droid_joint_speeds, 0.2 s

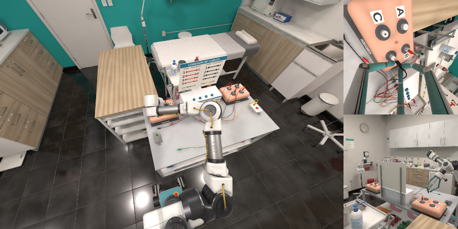R joints 124 18 -122 94 82 -81 118, 752 -141 181, 42 -40 -81, 57 -58 59, 17, tips 0 -26 200, 7 6 200, -8 5 201. Torso joints 264. Base. Camera 145 -24 975, 53 -15 -84, -27 -96 0

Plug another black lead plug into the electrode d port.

[-0.10, -0.05, -0.08, -0.04, -0.17, 0.04, 0.05, 0.99, 0.000, 0.000, 0.000, 0.000, 0.000, 0.000, 0.000, 0.000, 0.000, 0.000, 0.000, 0.000, 0.00]
